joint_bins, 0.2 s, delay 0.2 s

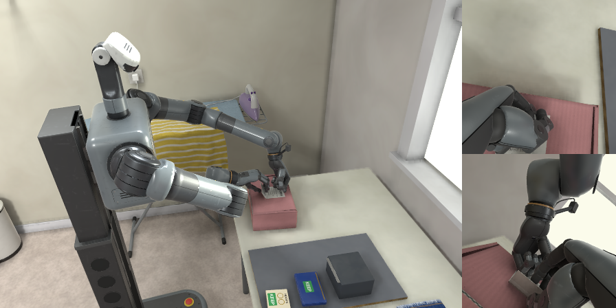R joints 59 9 -104 80 -8 -89 122, 525 126 120, 54 -4 -84, 84 -6 54, 14, tips 17 32 123, 25 62 125, 6 62 124, -14 60 121. L joints 52 42 -63 72 93 -62 64, 586 97 105, -52 -66 -54, -64 -12 76, 0, tips 37 -63 102, 25 -42 65, 6 -40 64, -13 -38 59. Torso joints 715. Base. Camera 159 -996 1034, 18 83 -53, 97 -24 -5

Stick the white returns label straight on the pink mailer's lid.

128 129 129 134 127 123 126 44 128 129 128 128 128 128 128 128 128 128 128 128 128 128 128 128 128 128 128 0 128 128 128 128 128 128 128 128 128 128 128 128 128 128 128 128
